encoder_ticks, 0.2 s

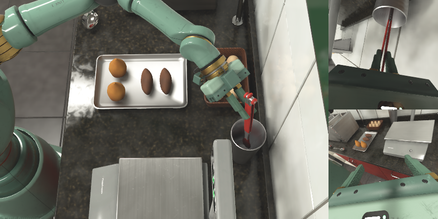R joints 64 43 -30 134 -111 85 -19, 387 -62 283, 18 85 -50, 97 -24 -6, 110. L joints -51 111 54 71 -75 30 160, 665 554 261, 89 -5 -46, 6 100 0, 13. Torso joints 310. Camera 868 121 1234, -33 27 -90, 70 71 -4
2774,2538,1706,3575,782,3010,1832,110,1473,3307,2666,2855,1198,2386,3870,13,310

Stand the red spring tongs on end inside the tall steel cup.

2774,2538,1707,3575,783,3010,1832,110,1455,3313,2596,2862,1301,2295,3836,0,310
